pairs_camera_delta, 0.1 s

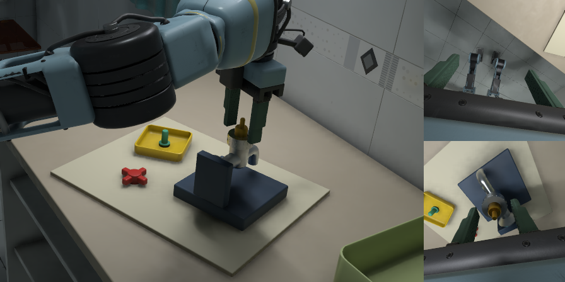R 48 -23 1014, -9 87 48, 56 45 -70, 54. L -421 -282 1074, -10 87 48, 80 35 -48, 110. Base. Camera 603, 10 -87 -48

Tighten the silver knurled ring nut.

R: position x=+0 y=+0 z=+0 | L: position x=+0 y=+0 z=+0 | base forward=+0 left=+0 turn_left=+0.0
